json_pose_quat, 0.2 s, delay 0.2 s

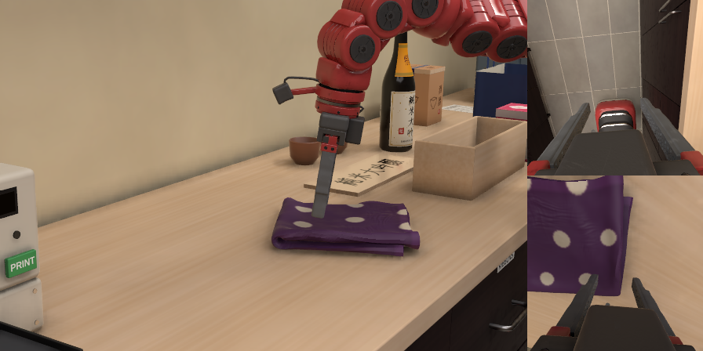R 539 -514 72, 5 -13 -99, 91 41 0, 54. L 659 -49 202, 0 0 -100, 0 -100 0, 80. Camera 1584 57 407, -82 -52 -24, -54 84 1
{"right": {"position": [0.539, -0.514, 0.072], "rotation": [0.058, 0.541, 0.838, -0.039], "gripper": 0.054}, "left": {"position": [0.659, -0.049, 0.202], "rotation": [0.002, -1.000, 0.000, 0.001], "gripper": 0.080}}

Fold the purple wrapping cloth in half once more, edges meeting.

{"right": {"position": [0.538, -0.513, 0.062]}, "left": {"rotation": [0.001, -1.000, 0.000, 0.001]}}
